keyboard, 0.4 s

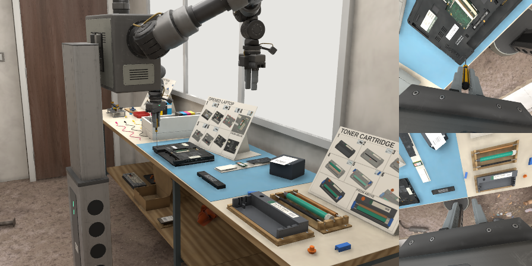R 195 216 1612, 0 100 0, 48 0 -88, 30. L -227 498 2199, 0 100 0, -56 0 -83, 14. Base. Camera 1457, 0 24 97, 100 0 0

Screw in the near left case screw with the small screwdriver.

L> d1 f1 s2 q49 x14
